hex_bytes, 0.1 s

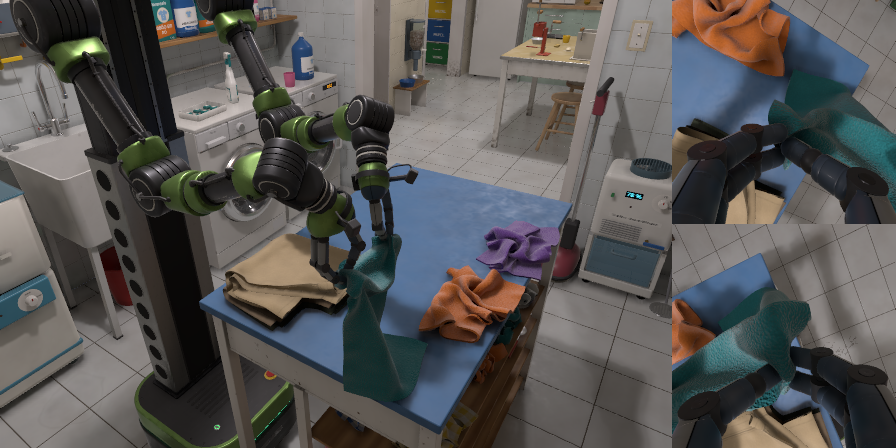R -5 522 711, 16 98 -11, -80 6 -60, 0, tips 0 -8 141, 12 10 144, -12 9 144. L 79 521 843, 16 98 -11, -20 -8 -98, 0, tips 0 6 141, 12 -6 143, -12 -6 143. Base. Camera 1638, -2 51 86, 100 3 0

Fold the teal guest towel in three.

8187AE74A80B84B7F7FFF8008008008008008008008008008537D27547E683982CFFF800800800800800800800800800800800800
